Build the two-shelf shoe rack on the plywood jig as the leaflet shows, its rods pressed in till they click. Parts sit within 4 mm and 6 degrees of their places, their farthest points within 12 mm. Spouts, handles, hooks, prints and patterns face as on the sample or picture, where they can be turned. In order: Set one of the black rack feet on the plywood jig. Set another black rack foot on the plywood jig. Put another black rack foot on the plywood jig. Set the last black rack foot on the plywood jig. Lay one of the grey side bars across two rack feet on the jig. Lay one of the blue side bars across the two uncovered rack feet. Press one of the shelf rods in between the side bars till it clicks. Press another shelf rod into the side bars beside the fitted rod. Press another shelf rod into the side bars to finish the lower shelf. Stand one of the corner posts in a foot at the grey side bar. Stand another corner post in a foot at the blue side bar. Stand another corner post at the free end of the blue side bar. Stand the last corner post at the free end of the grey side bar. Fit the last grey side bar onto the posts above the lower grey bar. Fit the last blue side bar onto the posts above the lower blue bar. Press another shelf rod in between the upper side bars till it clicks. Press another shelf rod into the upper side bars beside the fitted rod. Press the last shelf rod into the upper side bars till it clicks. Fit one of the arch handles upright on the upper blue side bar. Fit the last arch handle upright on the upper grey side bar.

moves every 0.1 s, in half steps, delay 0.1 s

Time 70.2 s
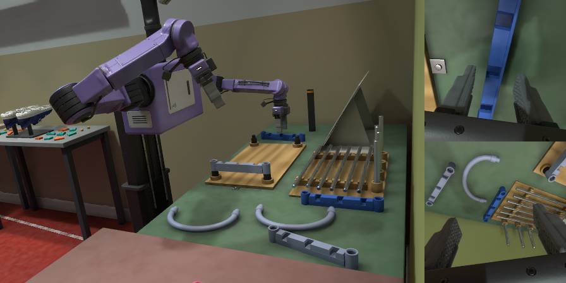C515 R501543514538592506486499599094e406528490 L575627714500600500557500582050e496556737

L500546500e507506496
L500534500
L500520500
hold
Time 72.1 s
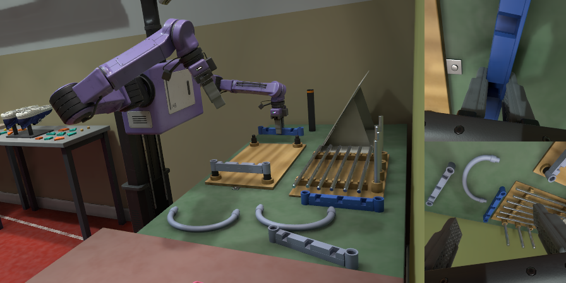C515 R501543514538592506486499599094e406528490 L570621704501600502552498585023e494556738

L454454386498488501500
L458474395497490503500
L467488414497490503500
L478496444
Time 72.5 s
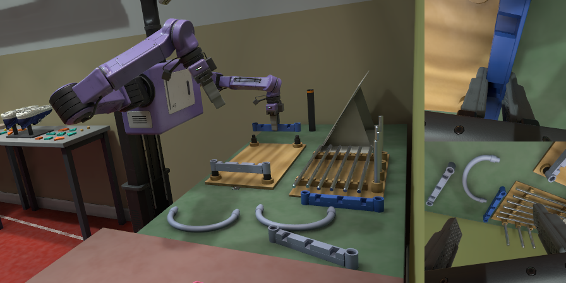C515 R501543514538592506486499599094e406528490 L563614687501600502547498588023e498551738

hold
hold
hold
hold
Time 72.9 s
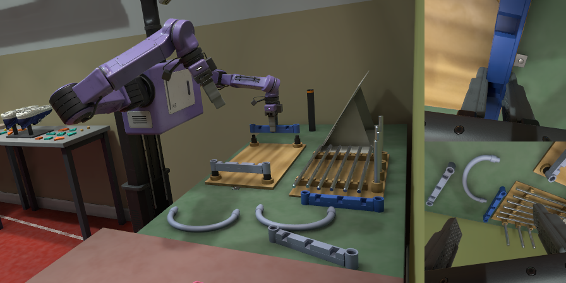C515 R501543514538592506486499599094e406528490 L561614681500600501545500590023e500549738

hold
L502512501498500499500
L502526501
L502534501
L502534501e502506499
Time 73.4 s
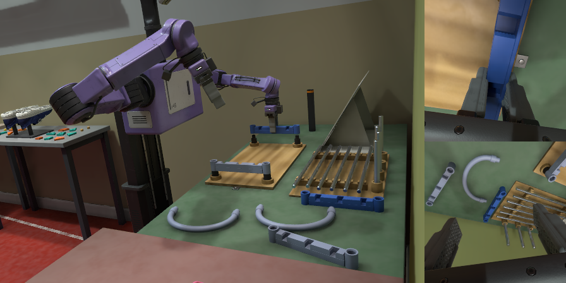C515 R501543514538592506486499599094e406528490 L561615681500600500544500590023e500550738

L500532500
L500528500
L500526500
hold
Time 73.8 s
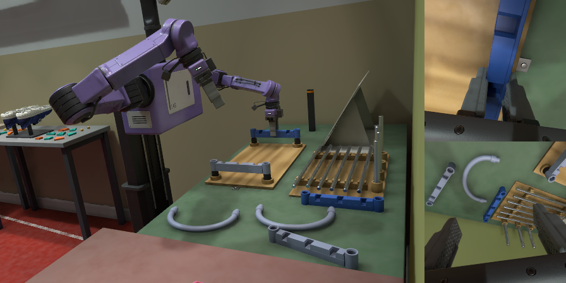C515 R501543514539592506486499599094e406528490 L561620681500600500544500590023e501550738

hold
hold
hold
L502504501
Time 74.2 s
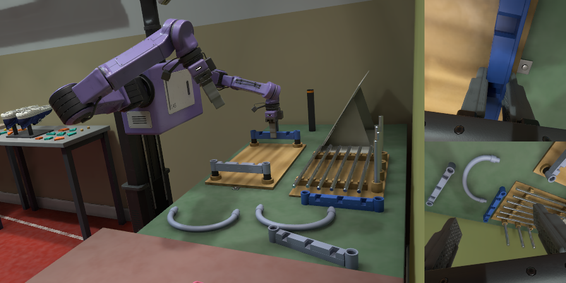C515 R501543514539592506486499599094e406528490 L561621681500600500544500590023e501550738

L502500501498500499517
hold
hold
hold
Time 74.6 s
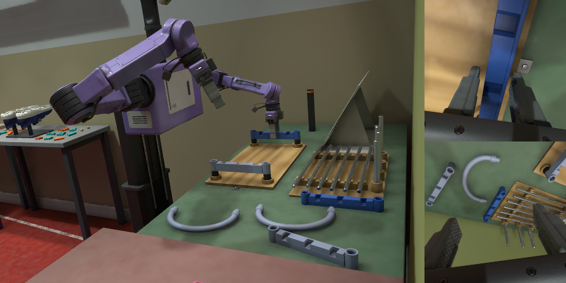C515 R501543514538592506486499599094e406528490 L562622681500600499544501590040e501550738

L499494498
L498472499
L501448496
L503440482501508498500
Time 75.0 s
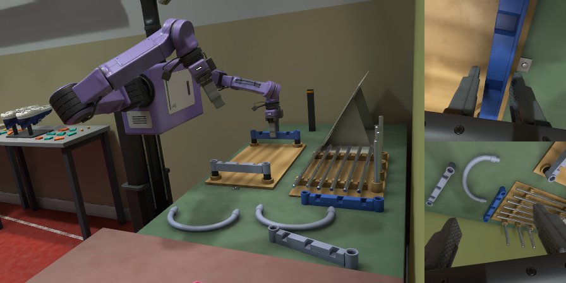C515 R501543514538592506486499599094e406528490 L561619681500600499544501590040e501550738

L509444461501516496510
L516452428502528494500
L522456398502536494500
L523462378502542492500
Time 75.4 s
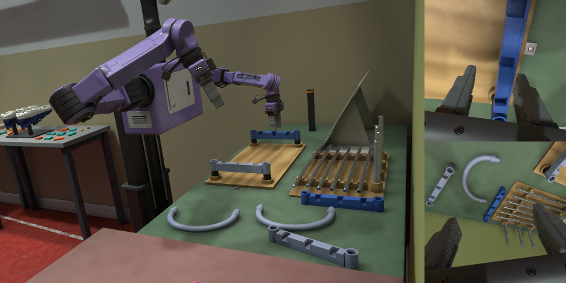C515 R501543514539592506486499599094e406528490 L563610674503600500553499585050e505547737

L523466370500546492500
L522474367500548492500
L519480368500550492500
L518486372501550490500
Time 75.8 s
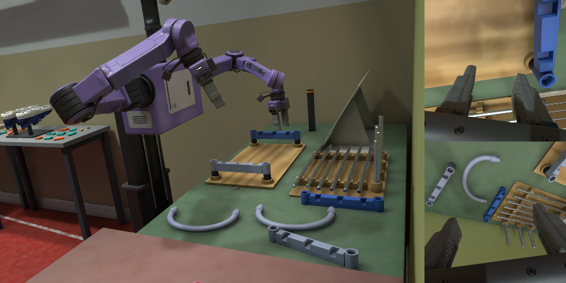C515 R501543514538592506486499599094e406528490 L568604650508600500576494565050e528524722

L518492374501550490500
L517498376501550490500
L518500381501548490500e556478395
L518502382503548490500
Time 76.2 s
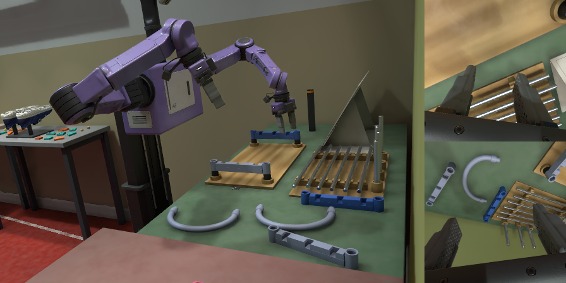C515 R501543514538592506486499599094e406528490 L571603629513599499591489541050e540515703

L519504385503550490500
L521506385503550490500
L520506387503550488500
L521504385501548488500e523516409
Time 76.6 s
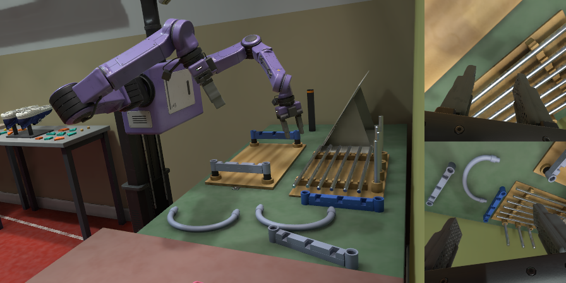C515 R501543514538592506486499599094e406527490 L574604610517598497598483513050e546514686

L523504386502548486500
L527502387502548486500
L529502388502548486500
L529500386502548486500
